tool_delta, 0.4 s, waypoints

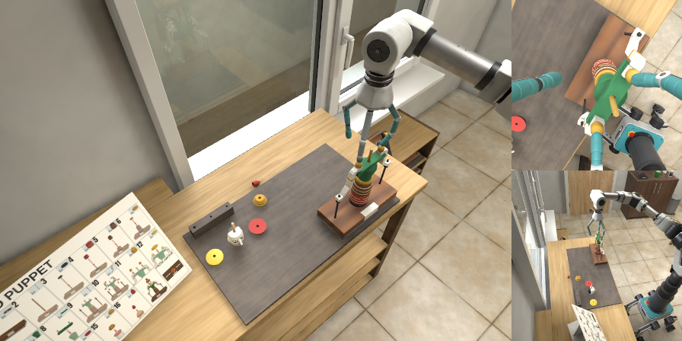R 241 675 644, 1 100 -1, 61 -2 -79, 89, tips 0 -51 200, 43 26 199, -45 26 200. Base. Camera 950, -5 76 65, 100 7 0

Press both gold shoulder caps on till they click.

R502500495502500500502t500500500i501500501m498501500 B500500500
